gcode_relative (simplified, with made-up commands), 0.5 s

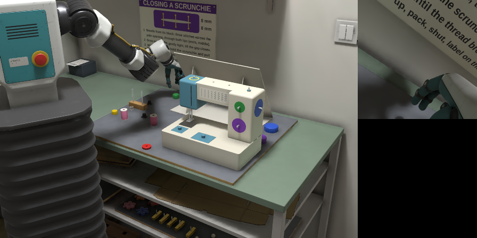R 421 -683 886, 0 0 -100, 43 -90 0, 43, tips 15 18 124, 23 76 125, 6 76 125, -10 40 66, -21 39 59. Base. Camera -1299 75 1570, 83 -37 -42, -42 -91 -2

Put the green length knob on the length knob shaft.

G91 G1 X-7.6 Y-2.6 Z-23.6 A0.0 B0.0 C0.0 S42.5
